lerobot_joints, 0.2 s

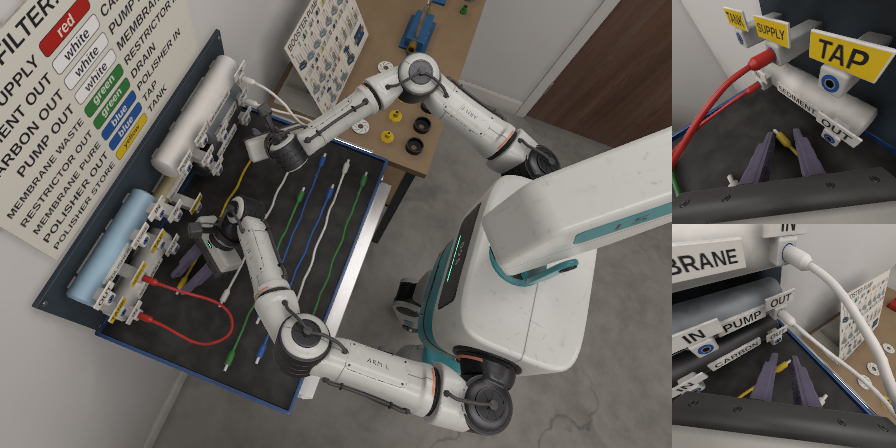R joints 104 15 -112 76 64 -88 -73, 656 -203 75, 50 -50 -71, -71 -71 0, 24. L joints 95 8 -112 60 62 -88 -70, 671 204 17, 42 57 -71, 81 -59 0, 35. Torso joints 392. Base. Camera 343 349 1030, 5 -38 -92, -93 -36 10
{"right_j1.pos": 104.1, "right_j2.pos": 15.3, "right_j3.pos": -112.2, "right_j4.pos": 75.9, "right_j5.pos": 64.0, "right_j6.pos": -87.7, "right_j7.pos": -72.8, "right_grip.pos": 19, "left_j1.pos": 95.0, "left_j2.pos": 7.7, "left_j3.pos": -112.0, "left_j4.pos": 60.0, "left_j5.pos": 61.8, "left_j6.pos": -87.7, "left_j7.pos": -70.0, "left_grip.pos": 27, "t1.pos": 391.7, "forward.pos": 0.0, "left.pos": 0.0, "turn_left.pos": 0.0}

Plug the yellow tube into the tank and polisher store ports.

{"right_j1.pos": 104.1, "right_j2.pos": 15.2, "right_j3.pos": -112.2, "right_j4.pos": 75.7, "right_j5.pos": 64.0, "right_j6.pos": -87.7, "right_j7.pos": -72.9, "right_grip.pos": 19, "left_j1.pos": 94.8, "left_j2.pos": 7.4, "left_j3.pos": -112.1, "left_j4.pos": 59.5, "left_j5.pos": 61.8, "left_j6.pos": -87.5, "left_j7.pos": -70.0, "left_grip.pos": 0, "t1.pos": 391.5, "forward.pos": 0.3, "left.pos": -0.1, "turn_left.pos": 0.0}
